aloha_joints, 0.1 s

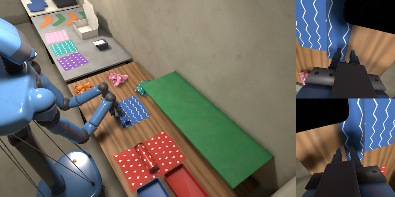R joints -24 15 101 -4 -108 -67, 508 -43 81, 16 -1 -99, 99 -1 16, 30. L joints -18 13 104 -3 -108 -74, 509 88 81, 16 0 -99, -99 1 -16, 30. Torso joints 672. Base. Camera 139 -1033 1348, 38 58 -72, 85 -53 2
[-0.313, 0.219, 1.822, -0.053, -1.890, -1.285, 0.32, -0.416, 0.258, 1.767, -0.073, -1.879, -1.171, 0.31, 0.672, 0.000, 0.000, 0.000]

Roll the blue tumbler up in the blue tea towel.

[-0.301, 0.257, 1.769, -0.050, -1.877, -1.294, 0.32, -0.403, 0.294, 1.719, -0.071, -1.867, -1.182, 0.31, 0.672, 0.000, 0.000, 0.000]
